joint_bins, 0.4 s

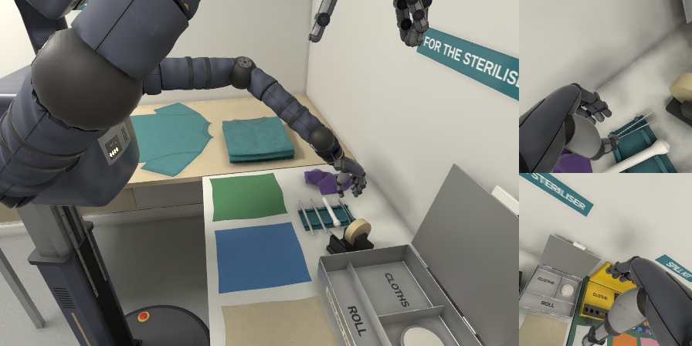R joints 127 26 -78 59 -96 101 -147, 597 -188 1512, 0 0 -100, 100 0 0, 96, tips 15 -12 123, 21 106 124, 4 106 125, -13 107 122, -28 104 102. L joints 87 26 -118 63 61 -43 74, 715 220 948, 0 0 -100, -97 -23 0, 30, tips 15 -24 124, 21 -69 125, 4 -69 125, -12 -70 122, -28 -72 110. Torso joints 813. Base. Camera 496 -663 1611, -6 83 -56, 100 6 -1

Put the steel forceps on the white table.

128 128 128 127 128 128 128 255 128 128 128 128 128 128 128 128 128 128 128 128 128 128 128 111 119 130 106 124 139 126 79 128 128 128 128 128 128 128 128 128 128 128 128 128 128 128 128 128 128 128
